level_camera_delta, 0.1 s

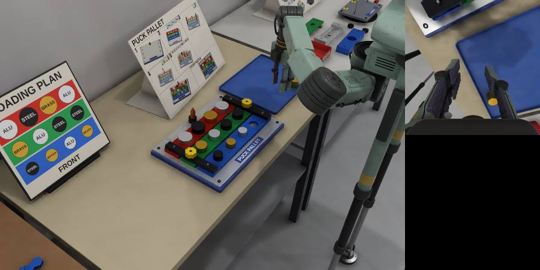R 280 884 1285, 0 100 -1, -50 1 87, 44. Base. Camera 985, 1 66 75, 100 -1 0

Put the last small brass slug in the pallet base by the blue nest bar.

R530501545501500499500 B500500500
